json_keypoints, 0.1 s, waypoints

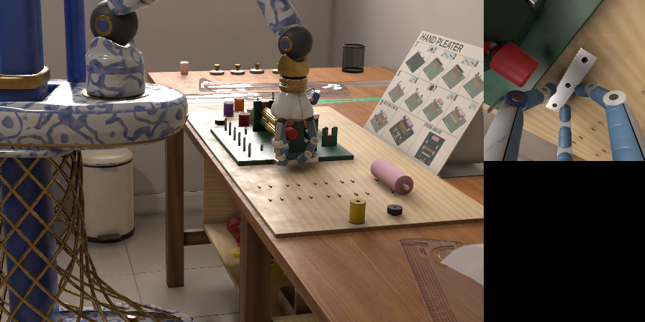R 467 -214 839, 0 2 -100, 39 -92 -2, 31, tips 0 -21 149, 20 13 147, -21 14 147. Base. Camera 325 -1908 1338, 2 96 -29, 100 -2 2
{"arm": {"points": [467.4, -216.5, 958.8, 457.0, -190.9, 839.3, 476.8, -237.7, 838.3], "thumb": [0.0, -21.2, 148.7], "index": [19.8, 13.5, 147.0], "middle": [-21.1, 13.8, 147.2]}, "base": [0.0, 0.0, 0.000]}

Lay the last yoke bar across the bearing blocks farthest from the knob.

{"arm": {"points": [464.9, -199.2, 1019.6, 457.3, -180.6, 900.0, 471.6, -213.7, 899.3], "thumb": [0.0, -8.3, 143.5], "index": [16.0, 4.7, 144.2], "middle": [-17.1, 4.3, 144.4]}, "base": [0.2, -0.3, 0.000]}
